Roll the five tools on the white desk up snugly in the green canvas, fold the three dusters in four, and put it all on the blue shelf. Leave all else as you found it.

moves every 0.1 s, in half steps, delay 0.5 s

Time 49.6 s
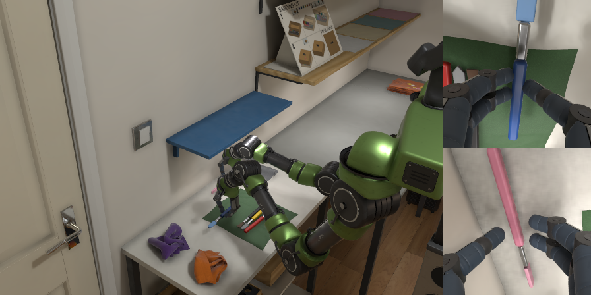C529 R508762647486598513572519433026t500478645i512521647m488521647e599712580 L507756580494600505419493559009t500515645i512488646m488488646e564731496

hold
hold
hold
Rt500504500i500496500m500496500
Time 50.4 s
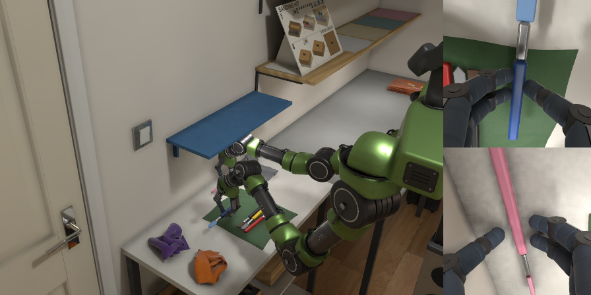C529 R507765648494600506574508433026t500478645i512521646m488521647e595704584 L507756580494600505419493559009t500515645i512488646m488488646e564731496

Rt500505500i500496500m500496500
Rt500505500i500496500m500496500
Rt500500499i500496500m500501500
Rt500499500i500496500
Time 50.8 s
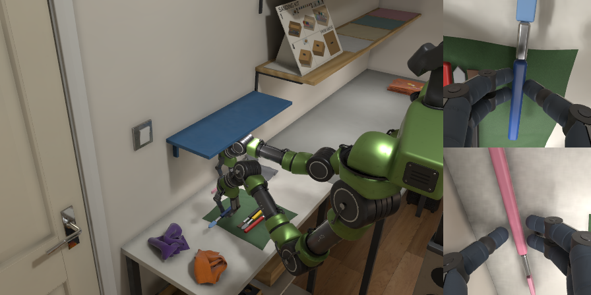C529 R507765648494600505574508433017t500483645i512517646m488517646e595704584 L507756580494600505419493559009t500515645i512488646m488488646e564731496

R501502496t500503499i500499500m500498500
Rt500509497i500497498m500494498
Rt500514494i500494497m500491497
Rt500514494i500492496m500490496
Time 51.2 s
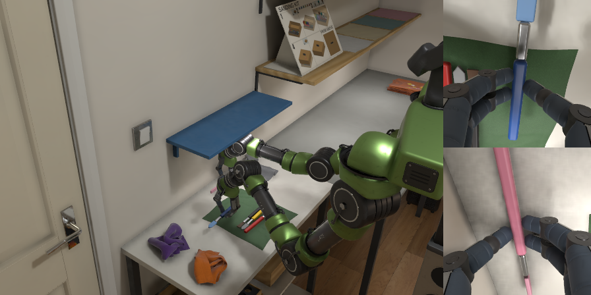C529 R507765648494600506574508433010t500487646i512513647m488515647e595704584 L507756580494600505419493559009t500515645i512488646m488488646e564731496

Rt500512495i500491497m500490497
hold
hold
R506494494506502506500 L503498497
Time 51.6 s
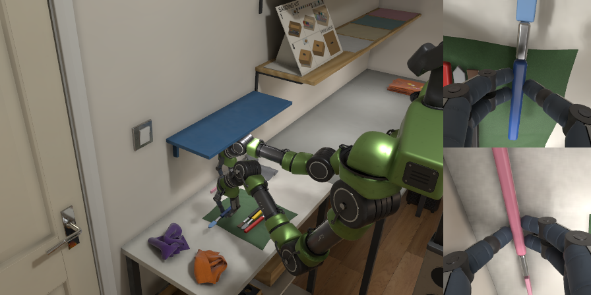C529 R507765648494600506574508433008t500488645i512512646m488514646e595705583 L507756580494600505419493559009t500515645i512488646m488488646e564731496

R514486489511504511500 L506498497
R524478485517506517500 L510498496
R534470481519506520500 L514498495
R546468475515506516500 L517496495
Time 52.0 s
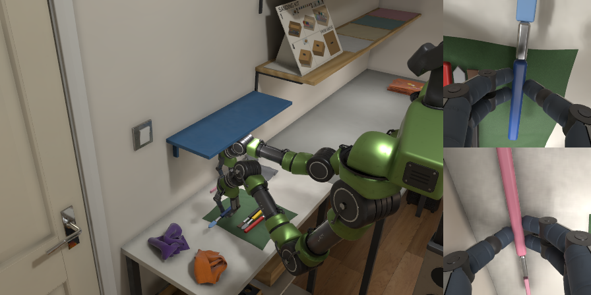C529 R507765648494600506574508433007t500489644i512512646m488514646e595705583 L507756580494600505419493559009t500515645i512488646m488488646e564731496

R553468474510508510500 L517498495
R560468473504508504500i500490496m500490496 L518498496
R564468471501508501500 L520500495
R567468471500508500500 L521498496
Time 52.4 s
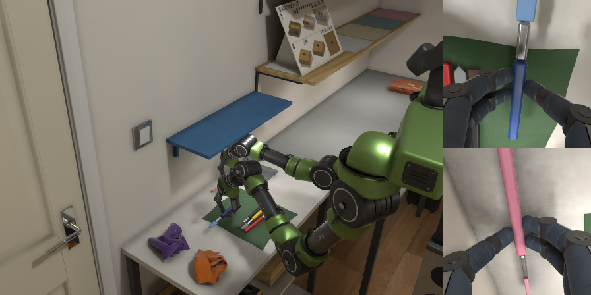C529 R509763646487598513571518432007t500489644i512513646m488514646e601714578 L508756580494600505419493559009t500515645i512488646m488488646e564731495

R568470470 L524498496
R570474471499506499500 L527498499
R570478471497506497500 L530500502499502499500
R571484473494508494500 L534500506497502497500
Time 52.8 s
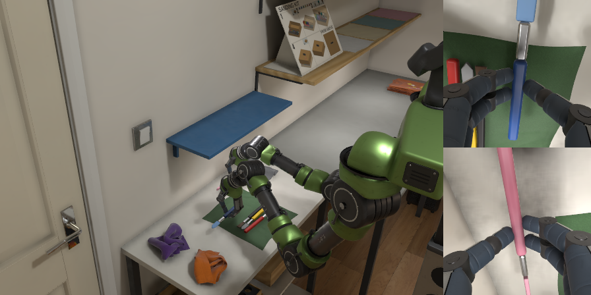C529 R518758643483597517568524431007t500489644i512513646m488514646e610723572 L510755579494600505419493559009t500515645i512488646m488488646e565732494

R571490476493508493500 L538500511
R573494477492508491500 L542500512496502496500
R575496477489508491500t500510496 L545502515496502496500
R575496477489506491500 L545502515496502496500
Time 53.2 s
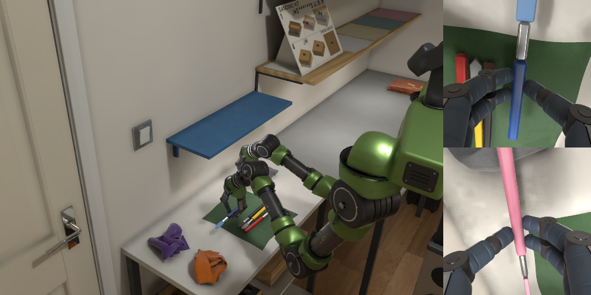C529 R528754638484597518565524428007t500489644i512513646m488514646e617729568 L514756579494600504419493559009t500515645i512488646m488488646e567732494

R575498477489506491500 L548504515497502494500
R573498477490506490500 L546504516497502494500
R570498477490508490500 L546506519
R563498478 L543510525497502497500
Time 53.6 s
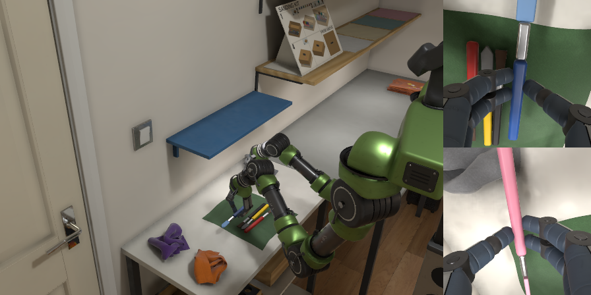C529 R540753635488598514563519425007t500489644i512513646m488514646e623732566 L520756581496600502420495560009t500515645i512488646m488488646e569732495

R554498478 L542516529
R543498481 L538518530
R534498484 L532518530
R523498489 L522512520
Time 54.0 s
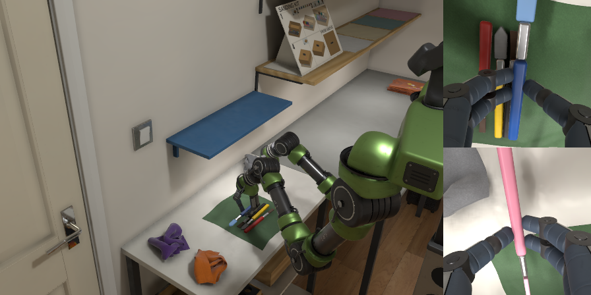C529 R551753632493599509561511422007t500489645i512512646m488514646e628735563 L527757584499600501421499561009t500515645i512488646m488488646e570732497

hold
hold
Rt500510497i500489496m500489496
hold
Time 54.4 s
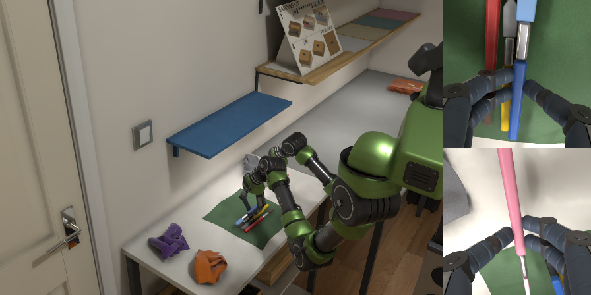C529 R559753629495600507560509420007t500489645i512512646m488514646e632737561 L533759589500600500421500561009t500515645i512488646m488488646e572731500

hold
L501502499
R500498497 L501506499
L500510497
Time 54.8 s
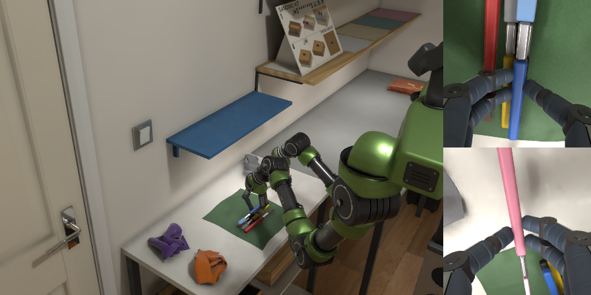C529 R560753628495600507560509420007t500489645i512512646m488514646e633737560 L535760590500600500421500561009t500515645i512488646m488488646e572730500

L500510497t500492497i500508497m500507497
Lt500497499i500503499m500502499
Lt500501500i500499500m500499500
Lt500502500i500498500m500498500
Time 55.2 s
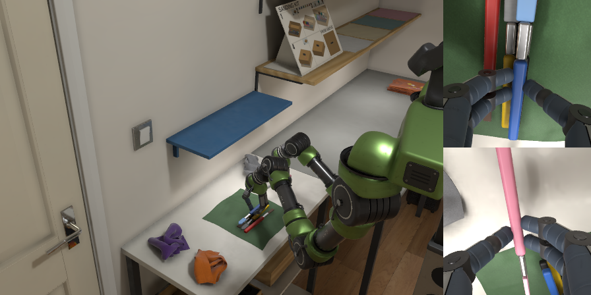C529 R560753628495600507560509420007t500488646i512512646m488513646e633737560 L535761590500600500421500561009t500515645i512488646m488488646e573730500

Lt500503500i500497500m500497500
Lt500504500i500496500m500496500
Lt500505500i500494500m500494500
Lt500503500
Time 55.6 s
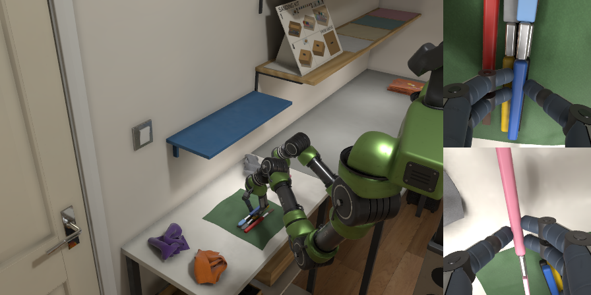C529 R560753628495600507560509420007t500488646i512512646m488513646e633737560 L535762590500600500421500561011t500515645i512488647m488487646e573730500

hold
hold
hold
hold
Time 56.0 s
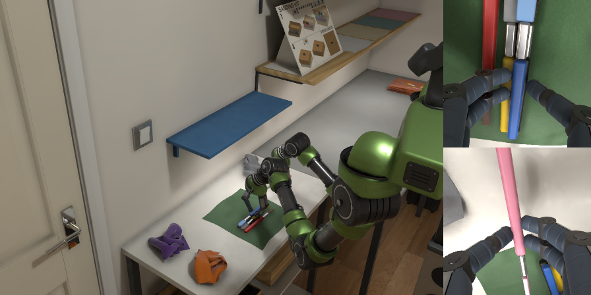C529 R560753628495600507560509420007t500488646i512512646m488513646e633737560 L535762590500600500421500561019t500520645i512484647m488484646e573730500

R497498494 L500484494t500502501i500498500m500498500
R496498490 L497470489t500504501i500496500m500496500
R492498483500498500500 L493460479
R488498476 L488458467t500504500i500496500m500496500
R482498467499494499500 L482464450i500497500m500497500
R477498459499492499500 L477470436t500503500i500496500m500496500
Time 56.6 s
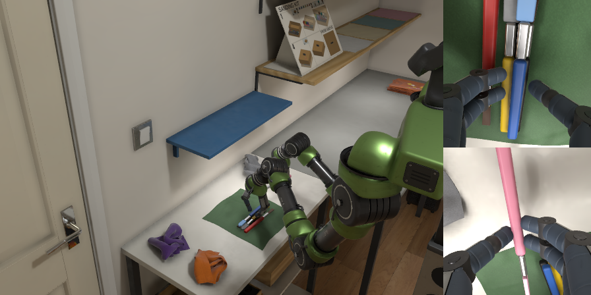C529 R560753628495600507560509420007t500488646i512512646m488513646e633737560 L535762590500600500421500561024t500521645i512480647m488480647e573730500

R474498453496490499500 L473478426500498500500t500503500
R473498449496490499500 L472484419t500504500i500496500m500496500
R471498444496488499500 L472488416
R470498443497488497500 L474490416t500503500i500497500m500497500
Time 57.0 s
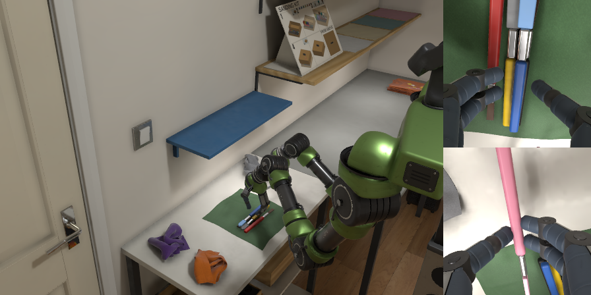C529 R559753626495600507560509421007t500488646i512512646m488513646e633737559 L534757587500600500421500561032t500525646i512476647m488476647e572731498

R470500440497488497500 L477492419t500502500i500497500m500497500
R467500437497488497500 L481494423t500503500i500497500
R466500433497486497500 L487496426m500498500
R462502429497484497500 L494500431t500502500i500498500m500498500
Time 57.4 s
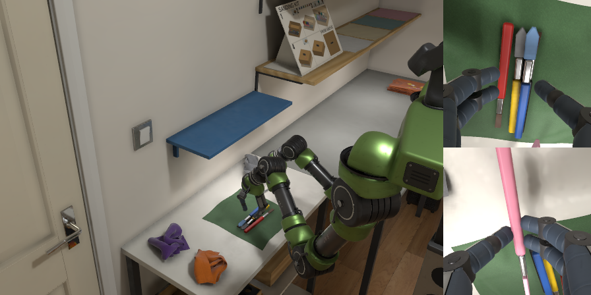C529 R555753619496600505564507424007t500488646i512512646m488513646e632737558 L530753576500600500421500561040t500529646i512472647m488472647e572734491

R460502424496484496500 L500502436
R459504423494484497500 L502502442t500502500m500498500
R462508426494484497500 L504502449t500501500i500499500
R463512430496484499500 L504502455
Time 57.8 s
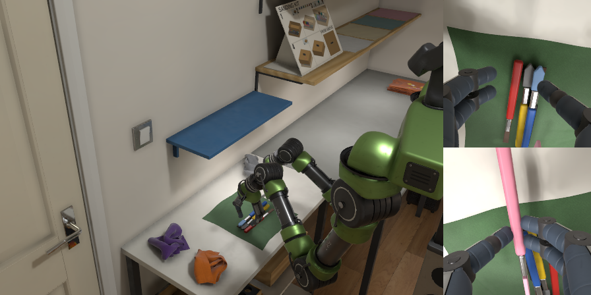C529 R550753610497600504569505428007t500488646i512512646m488513646e630737556 L526752564500600500420500561046t500532646i512469647m488469647e573737483

R468516442497488497500 L503502466
R474518453 L503502475
R482514470
hold
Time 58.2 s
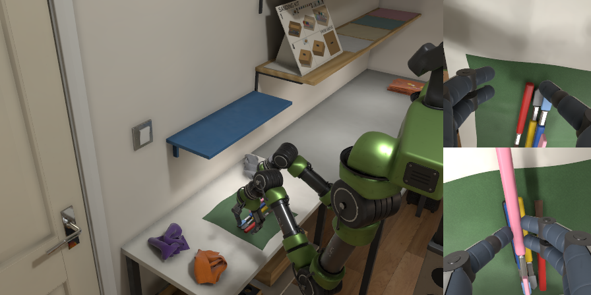C529 R544754598499600501575502434007t500488646i512512646m488513646e628737553 L526753554500600500420500561049t500533646i512468647m488468647e575740476

hold
hold
hold
R501500499
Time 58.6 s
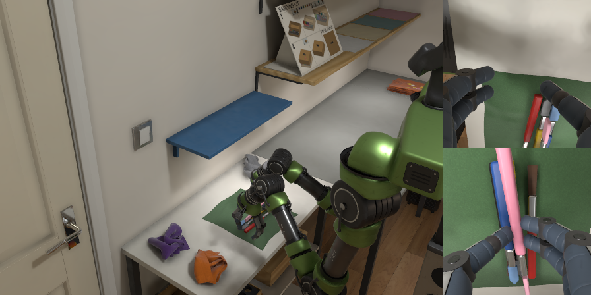C529 R539757589500600500579500439007t500488646i512512646m488513646e626737551 L526753549500600500420500561050t500534646i512467647m488467647e576740473

R501502499500502500500
R501506501500504500500
R501508501500506500500
R501510501
R501510501501506501500
R501510499
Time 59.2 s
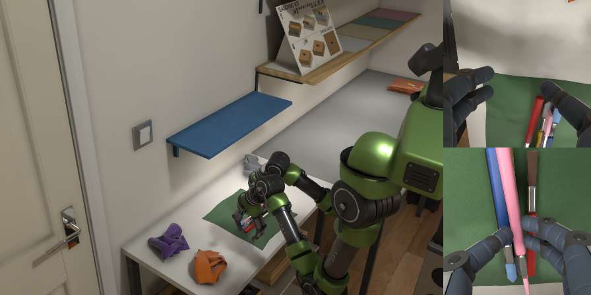C529 R538757588500600500579500439007t500488646i512512646m488513646e626737551 L526753549500600500420500561050t500534646i512467647m488467647e577740472

R501506499t500508496i500492496m500493497
R501504499500502500500t500503499i500497499m500498499
Rt500499500i500501500m500501500
Rt500498500i500502500m500502500
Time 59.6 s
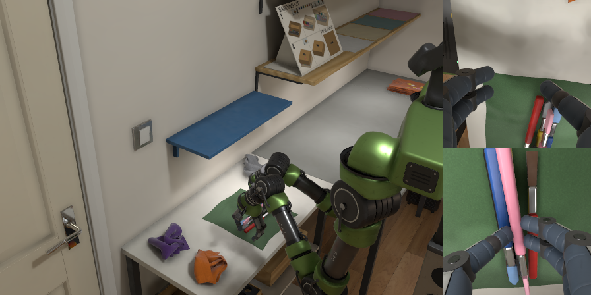C529 R538759588500600500578499437007t500488646i512512646m488513646e626737551 L526753549500600500420500561050t500534646i512467647m488467647e576740472

Rt500496500i500503500m500503500
Rt500496500i500504500m500504500
Rt500493500i500505500m500505500
Rt500495500m500502500
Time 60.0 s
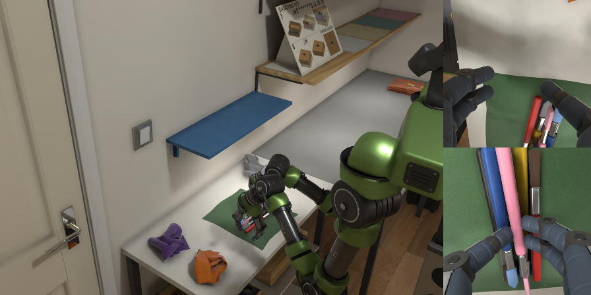C529 R538760588500600500577500436008t500488645i512512646m488514646e627737551 L526753549500600500420500561050t500534646i512467647m488467647e576740472

Rm500501500
hold
hold
hold
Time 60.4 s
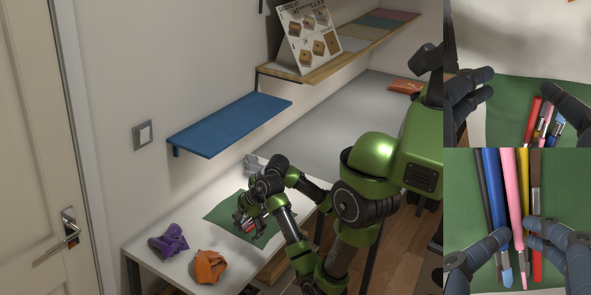C529 R538760589500600500576500436015t500484646i512516647m488517647e627737551 L526753549500600500420500561050t500534646i512467647m488467647e577740472

R503488500t500499500i500502500m500501500
R504474501t500496500i500504500m500504500
R510464504
R518462507i500504500m500504500
R537468512500504500500t500497500i500504500m500504500
R552474516500508500500t500496500i500504500m500504500
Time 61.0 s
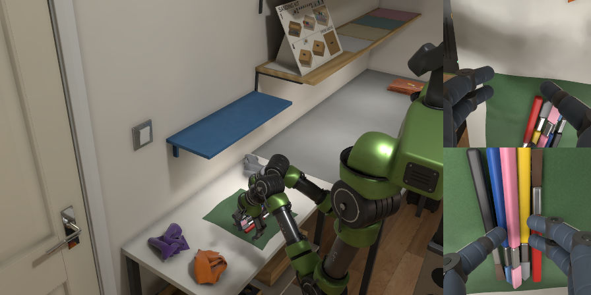C529 R538760589500600500576500436022t500480646i512519647m488519647e627737551 L526753549500600500420500561050t500534646i512467647m488467647e576740472

R569484519500510500500t500496500i500504500m500504500
R577492522500510500500t500496500i500503500m500503500
R584498524500510500500t500496500i500504500m500504500
R584500524500512500500i500504500m500504500
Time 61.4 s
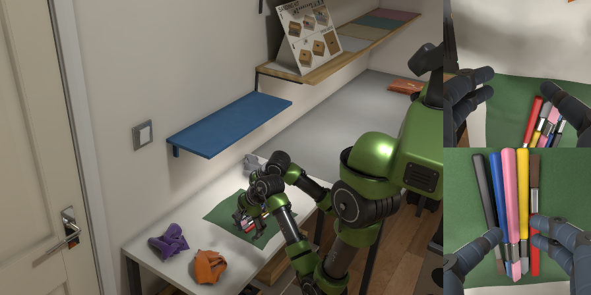C529 R539755589500600500576500436030t500476646i512523647m488523647e626737552 L526753549500600500420500561050t500534646i512467647m488467647e576740472

R583500523500512500500t500496500i500504500m500505500
R579500521500512497500i500504500
R569500519500510497500t500497500m500503500
R559500518
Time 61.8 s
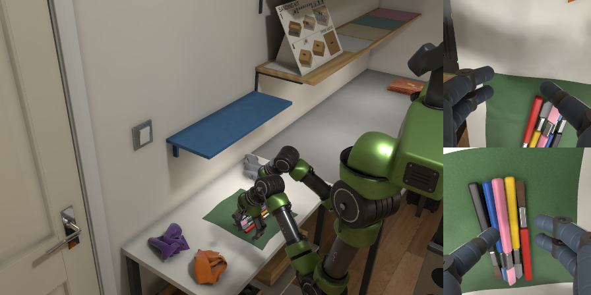C529 R549753593500600500573500432038t500471646i512527647m488527647e633739551 L526753549500600500420500561050t500534646i512467647m488467647e576740472

R541500511500504500500
hold
hold
hold
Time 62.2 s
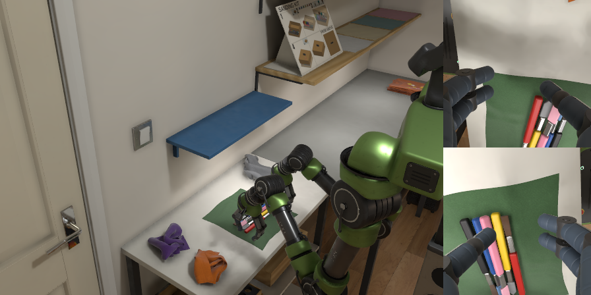C529 R562753597500600500569500427047t500468646i512532647m488532647e641741549 L526753549500600500420500561050t500534646i512467647m488467647e576740472

hold
R492498497t500498500i500502500m500502500
R480500494500498500500t500496500i500504500m500504500
R472500491500496500500t500496500
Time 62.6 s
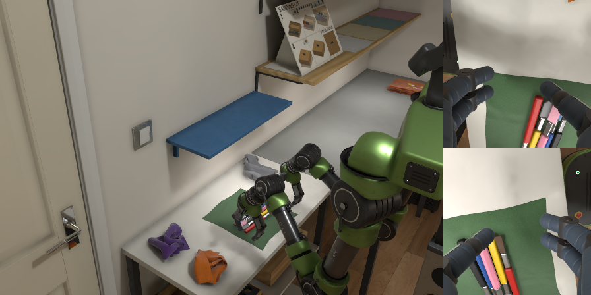C529 R568753598500600500567500426049t500466646i512533647m488533647e644741548 L526753549500600500420500561050t500534646i512467647m488467647e576740472

R465500490500494500500t500496500i500504500m500503500
R459500487500492500500t500496500i500504500m500504500
R456500487500492500500t500496500i500504500m500504500
R455502485500492500500t500495500i500505500m500505500
R454500487m500504500
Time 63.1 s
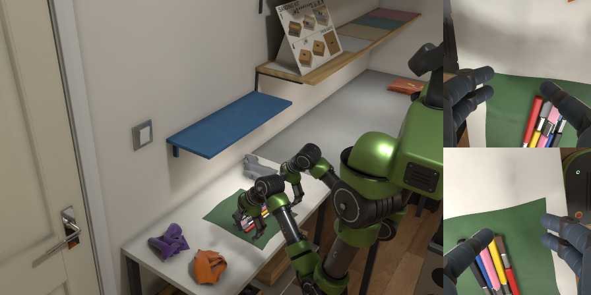C529 R566753598500600500567500426053t500464646i512535647m488535647e643741548 L526753549500600500420500561050t500534646i512467647m488467647e576740472

R454500487501494501500t500495500i500505500m500505500
R454500487501492501500i500504500m500504500
R455500485500492500500t500495500i500505500m500505500
R455502485500492500500i500504500m500504500
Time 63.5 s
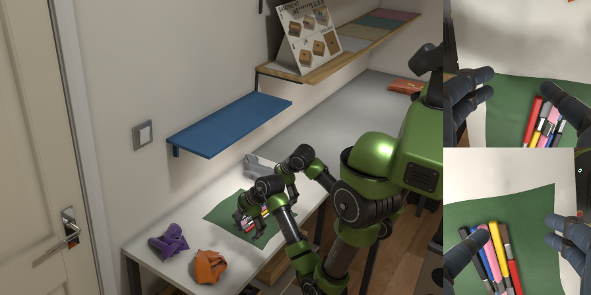C529 R560754596500600500570499429062t500460646i512539647m488539647e638740550 L526753549500600500420500561050t500534646i512467647m488467647e576740472

R454502484500492500500t500495500i500505500m500505500
R452502485i500504500m500504500
R452504485500494500500t500495500i500505500m500505500
R454508484500494500500i500504500m500504500
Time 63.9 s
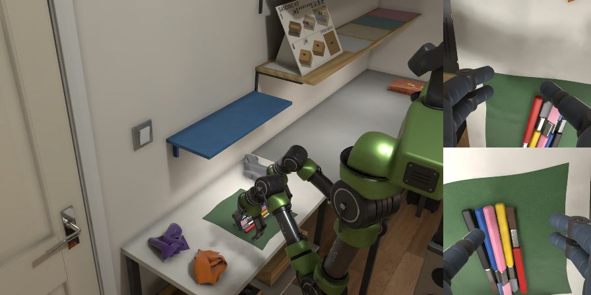C529 R553754594500600500573500431072t500455646i512544647m488544647e634739551 L526753549500600500420500561050t500534646i512467647m488467647e576740472

R455518482t500497500i500504500m500504500
R458526482500496503500
R465536484
R473542484
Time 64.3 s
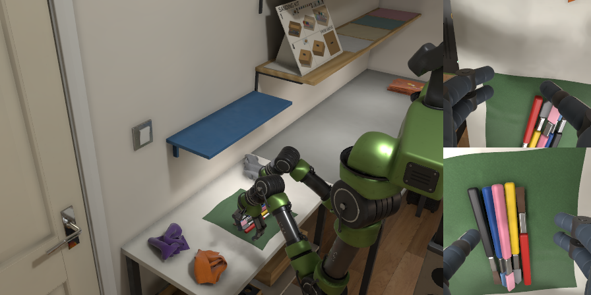C529 R545754592501600500575500434081t500450646i512549647m488548647e629737552 L526753549500600500420500561050t500534646i512467647m488467647e577740472

R483544488
R489540491500500500500
R496528496
hold
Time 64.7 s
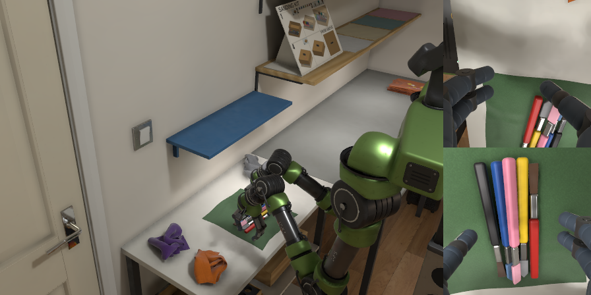C529 R538757590501600500577499436088t500447646i512552647m488552647e626736552 L526753549500600500420500561050t500534646i512467647m488467647e576740472

hold
hold
R501500499
hold
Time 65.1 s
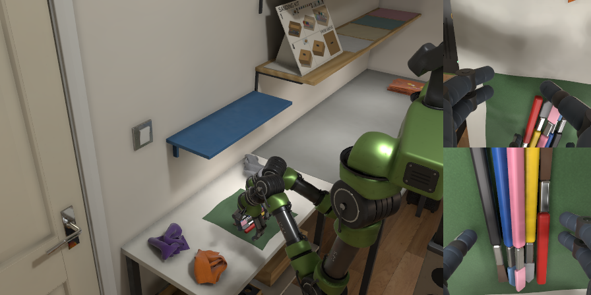C529 R535764588500600500577500436089t500447646i512553647m488553647e626736551 L526753549500600500420500561050t500534646i512467647m488467647e577740472

hold
Rt500503500i500497500m500497500
R500498500
Rt500502500i500498500m500498500
Rt500506500i500495500m500495500
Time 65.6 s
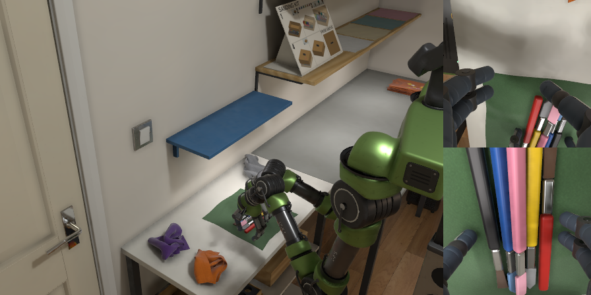C529 R535765588500600500577500436088t500447646i512553647m488552647e626737551 L526753549500600500420500561050t500534646i512467647m488467647e576740472

Rt500501500i500499500m500499500
Rt500504500i500497500m500497500
R500498500500498500500i500497500m500497500
Rt500503500i500498500m500498500
Ri500497500m500497500
R500500500t500502500
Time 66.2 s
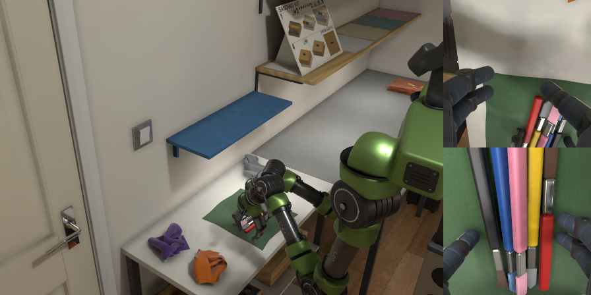C529 R535765588500600500577500436080t500452646i512548647m488548647e626736551 L526753549500600500420500561050t500534646i512467647m488467647e576740472

Rt500506500i500495500m500495500
Rt500507500i500495500m500495500
R500498500t500508499i500493500m500494500
Rt500506499i500494500m500494500
Rt500509498i500491499m500492499
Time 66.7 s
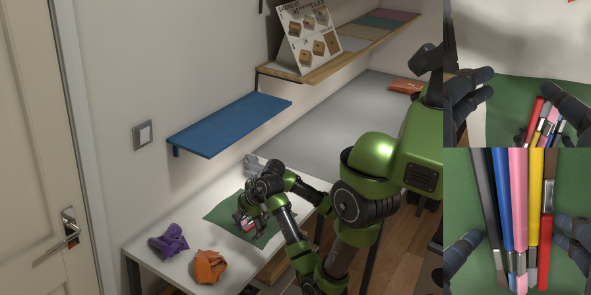C529 R534765588500600500578500437075t500454646i512547647m488546647e626736551 L526753549500600500420500561050t500534646i512467647m488467647e576740472

R500498500500498500500t500504500i500496500m500496500
Rt500504500i500496500m500496500
Rt500498501i500499500m500499500
Rt500498501i500498500m500498500
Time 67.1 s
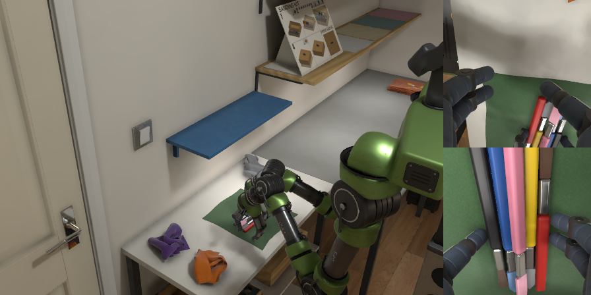C529 R534765588500600500578500437063t500461645i512542647m488541647e625736551 L526753549500600500420500561050t500534646i512467647m488467647e576740472

Rt500498501
hold
Ri500499500m500499500
hold
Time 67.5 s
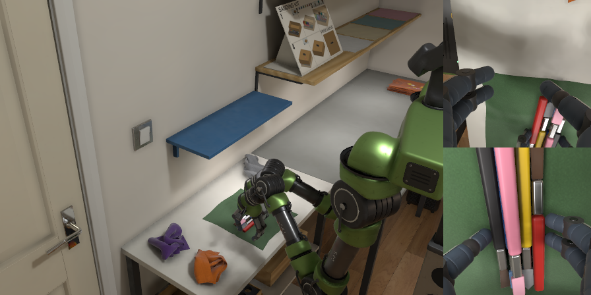C529 R534765588500600500578500438055t500465645i512537647m488537647e625736551 L526753549500600500420500561050t500534646i512467647m488467647e576740472

hold
Rt500496500i500505500m500505500
hold
hold
